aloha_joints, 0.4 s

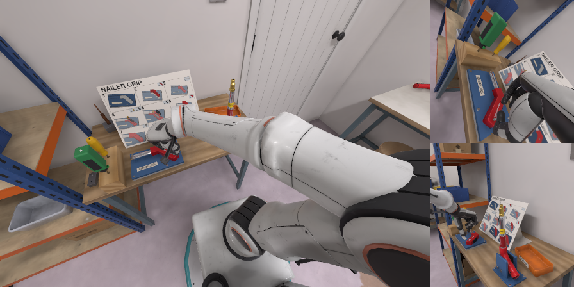R joints -25 -21 138 15 27 -51, 441 222 85, 16 -6 -99, 66 75 7, 8, tips 24 46 154, 25 88 157, 9 62 105, -14 57 94, -30 56 84. Torso joints 315. Base. Camera 12 134 615, 59 -18 -78, -29 -96 0
[-0.429, -0.363, 2.409, 0.263, 0.471, -0.882, 0.06, 0.024, 0.046, 0.154, 0.025, 0.088, 0.157, 0.009, 0.062, 0.105, -0.014, 0.057, 0.094, -0.030, 0.056, 0.084, 0.315, 0.000, 0.000, 0.000]

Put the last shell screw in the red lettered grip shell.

[-0.660, -0.319, 2.243, -0.312, 0.577, -0.150, 0.06, 0.024, 0.046, 0.154, 0.025, 0.088, 0.157, 0.009, 0.062, 0.105, -0.014, 0.057, 0.094, -0.030, 0.056, 0.084, 0.315, 0.000, 0.000, 0.000]
